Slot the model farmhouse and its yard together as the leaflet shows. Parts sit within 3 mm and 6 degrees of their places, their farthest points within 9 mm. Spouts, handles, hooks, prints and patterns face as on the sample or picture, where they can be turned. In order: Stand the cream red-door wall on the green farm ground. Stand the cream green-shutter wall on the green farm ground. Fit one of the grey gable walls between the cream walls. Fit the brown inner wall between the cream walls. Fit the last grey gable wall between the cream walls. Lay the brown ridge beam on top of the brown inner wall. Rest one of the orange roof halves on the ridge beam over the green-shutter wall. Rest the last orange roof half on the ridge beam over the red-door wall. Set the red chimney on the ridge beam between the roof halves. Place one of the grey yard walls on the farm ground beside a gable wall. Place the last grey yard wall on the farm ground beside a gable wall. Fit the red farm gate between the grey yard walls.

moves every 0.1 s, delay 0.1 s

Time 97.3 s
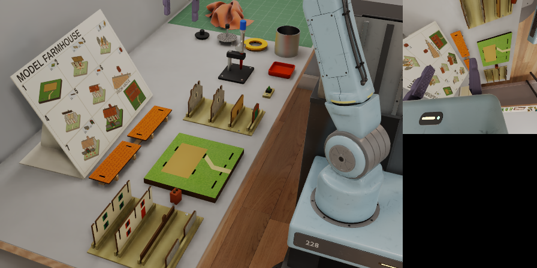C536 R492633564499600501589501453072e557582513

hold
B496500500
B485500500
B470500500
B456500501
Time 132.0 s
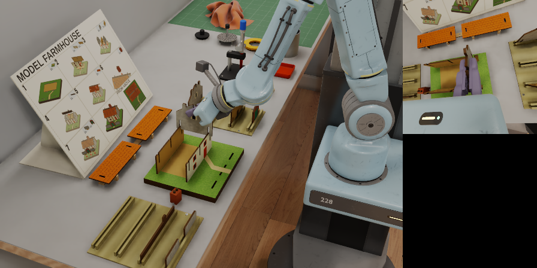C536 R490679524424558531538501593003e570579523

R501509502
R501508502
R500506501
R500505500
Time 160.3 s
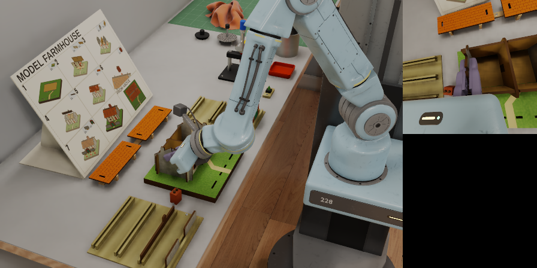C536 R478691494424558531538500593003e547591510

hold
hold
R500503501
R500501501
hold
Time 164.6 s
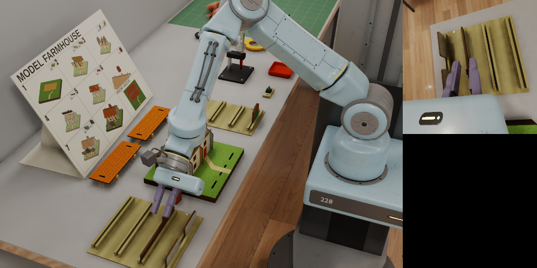C536 R474694448470561427408501539017e522616544

R500503500
R500500500
hold
hold
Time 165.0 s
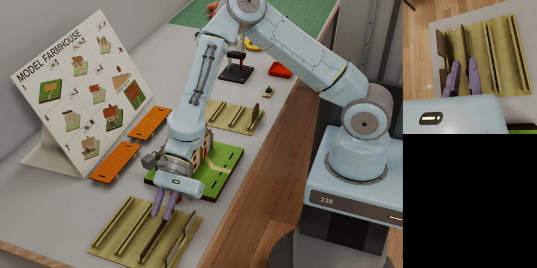C536 R474695448470561427408501538017e522617544

hold
R500503498
R500507495
R498511491
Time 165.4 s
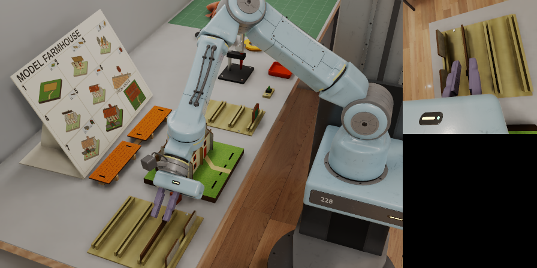C536 R474696447470561427408501538017e521617544

R498512489e489515495
R499511490e490515498
R500508494e493511499
R501504496e496506498
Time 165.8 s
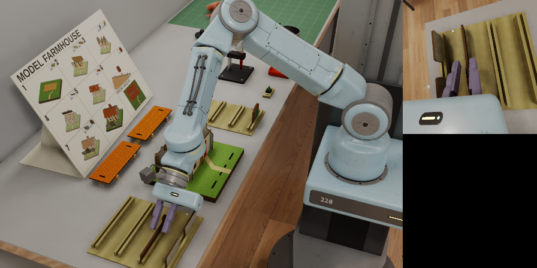C536 R474701443470561427408501539017e517624542

Re498503500
hold
R500501500
hold
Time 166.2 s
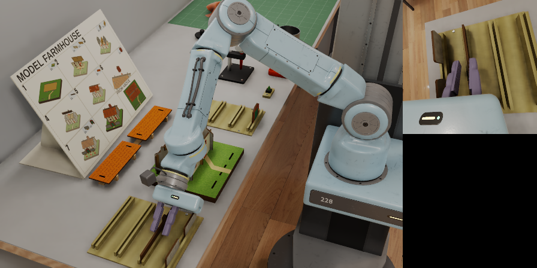C536 R474701442470561427408501539017e516624542

R500500500500499500483
hold
hold
hold
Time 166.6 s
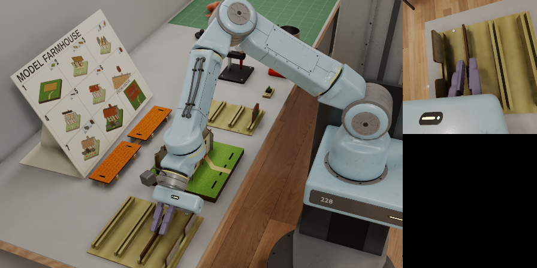C536 R474701442471561427407501538004e516624542

hold
hold
hold
hold
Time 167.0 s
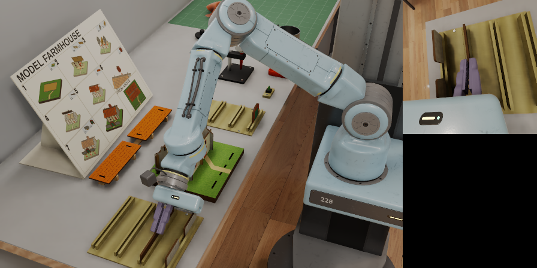C536 R474701442471561427407501538003e516624542

R499494500
R499487501
R500477502
R501469505
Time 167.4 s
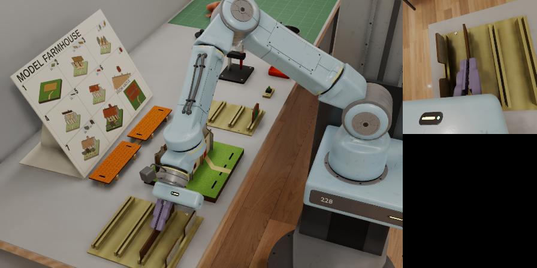C536 R474698442471561427407501537003e518621541

R503463514
R505462525
R507466535
R509474540e532478524
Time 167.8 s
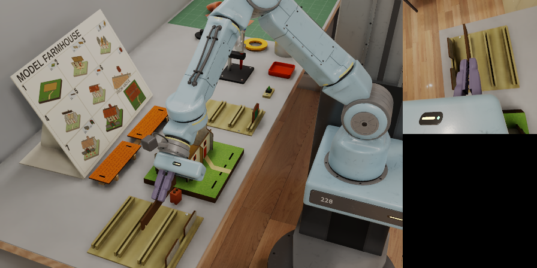C536 R475682451470561427407501538003e530606541

R509482544e529485529
R510487548
R510491549
R510495549
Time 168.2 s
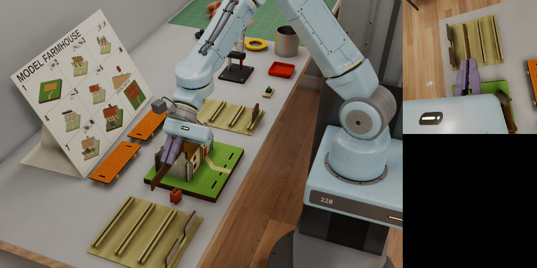C536 R479674471470561427407501538003e544598553

R510497549
R510497549
R510498546
R508500541e521499518
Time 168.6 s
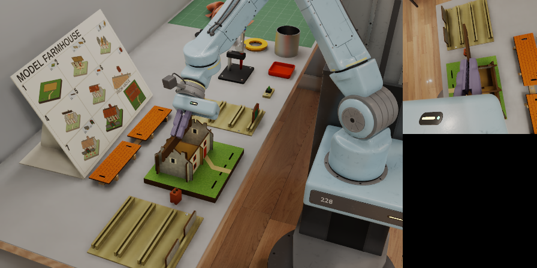C536 R484672495470561426407500538003e558595566

R506503533e515502516
R505505524500501499500e508503513
R503507513e503503509
R501507506500500500500
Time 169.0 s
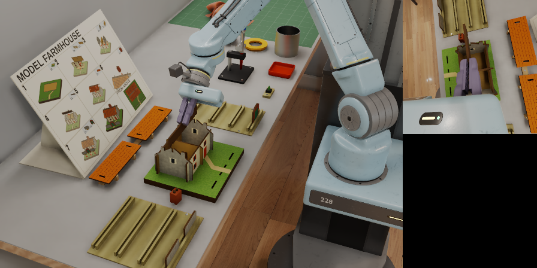C536 R486673505470561427408501538003e562595571

R500505502
hold
R500501500
hold
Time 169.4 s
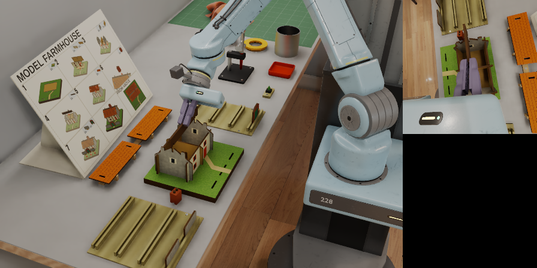C536 R486675506470561427408501538003e562597573

hold
hold
R500502500
R500504500500499501500
R500505500
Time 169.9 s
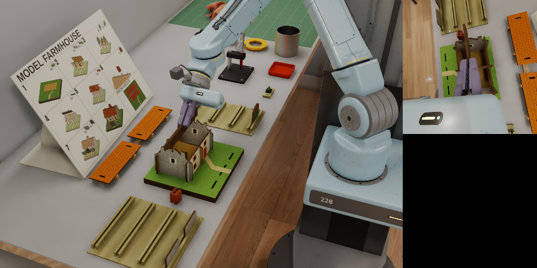C536 R486676506470561426407500538003e561597573

R500505500
R500505500
R500504500
R500504500
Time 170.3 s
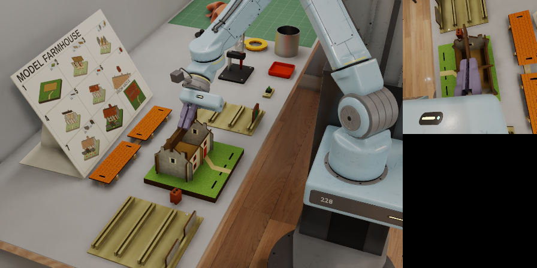C536 R486678506470561426407500537003e560599575

R500504500
R500504500
R500505500
R500507500
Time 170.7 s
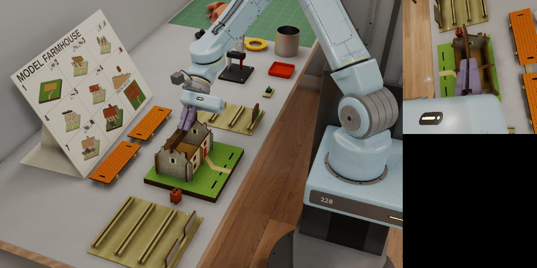C536 R486680506470561426407500537003e559600575

R500509500
R500508500
R500506500
R500507500
